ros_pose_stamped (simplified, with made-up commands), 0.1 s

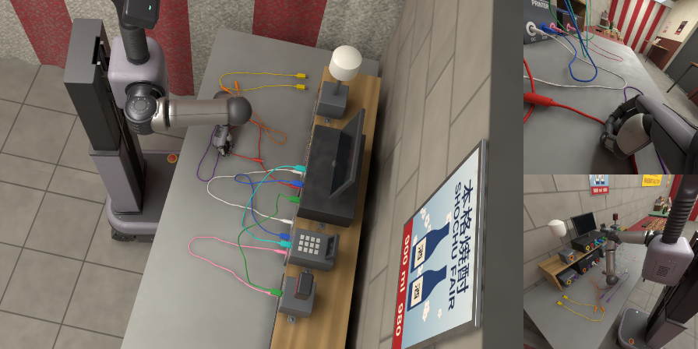R 335 -85 -2, 42 -25 -87, -53 -85 -1, 0, tips 14 34 90, 16 41 91, 6 38 53, -9 36 47. Base. Camera 318 -1008 1816, 7 42 -91, 100 -1 7
pose: {position: {x: 0.3352, y: -0.0852, z: -0.0016}, orientation: {x: 0.930, y: -0.268, z: 0.243, w: 0.067}}
gripper: {position: 0.0000}
thumb: {thumb_x: 0.0139, thumb_y: 0.0341, thumb_z: 0.0897}
index: {index_x: 0.0165, index_y: 0.0409, index_z: 0.0906}
middle: {middle_x: 0.0055, middle_y: 0.0380, middle_z: 0.0529}
ring: {ring_x: -0.0087, ring_y: 0.0365, ring_z: 0.0472}
base: {forward: 0.0000, left: 0.0000, turn_left: 0.000}

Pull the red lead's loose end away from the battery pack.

pose: {position: {x: 0.3329, y: -0.0852, z: -0.0041}, orientation: {x: 0.931, y: -0.268, z: 0.241, w: 0.066}}
thumb: {thumb_x: 0.0172, thumb_y: 0.0492, thumb_z: 0.0801}
index: {index_x: 0.0194, index_y: 0.0276, index_z: 0.0800}
middle: {middle_x: 0.0055, middle_y: 0.0380, middle_z: 0.0527}
ring: {ring_x: -0.0086, ring_y: 0.0365, ring_z: 0.0471}
base: {forward: 0.0000, left: -0.0002, turn_left: 0.000}
